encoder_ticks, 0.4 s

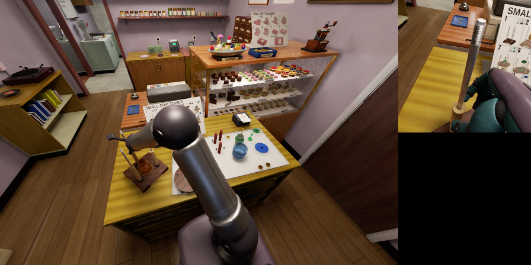R joints -31 37 4 93 -65 15 115, 592 352 174, 10 44 -89, 97 -23 -1, 19, tips 15 23 124, 16 70 125, 7 44 74, -10 40 66, -22 40 59. Torso joints 705. Base. Camera 21 131 774, 68 -22 -70, -30 -95 0
1693,2473,2099,3103,1304,2216,3359,19,15,23,124,16,70,125,7,44,74,-10,40,66,-22,40,59,705,0,0,2048

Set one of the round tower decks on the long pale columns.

1775,2420,2232,3041,1443,2431,3149,19,15,23,124,16,70,125,7,44,74,-10,40,66,-21,40,59,705,0,0,2048
